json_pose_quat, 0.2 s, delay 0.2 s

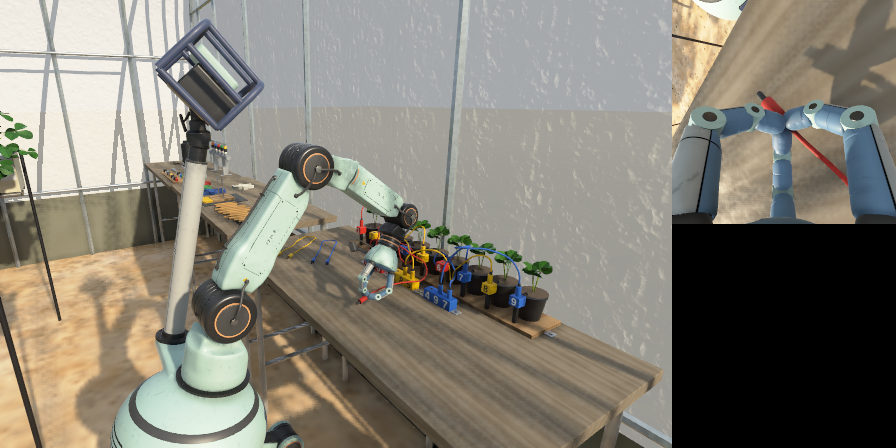R 359 -17 39, -56 -13 -82, 79 21 -58, 2, tips 0 -8 130, 9 3 133, -9 3 133. Base. Camera -232 -827 561, 50 81 -30, 85 -52 -1
{"arm": {"position": [0.359, -0.017, 0.039], "rotation": [0.190, -0.584, -0.753, 0.237], "gripper": 0.002, "thumb": [0.000, -0.008, 0.130], "index": [0.009, 0.003, 0.133], "middle": [-0.009, 0.003, 0.133]}, "base": [0.000, 0.000, 0.000]}

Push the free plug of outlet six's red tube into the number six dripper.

{"arm": {"position": [0.394, -0.019, 0.065], "rotation": [0.136, -0.594, -0.777, 0.157], "gripper": 0.000, "thumb": [0.000, -0.001, 0.126], "index": [-0.006, -0.003, 0.122], "middle": [0.006, -0.003, 0.122]}}
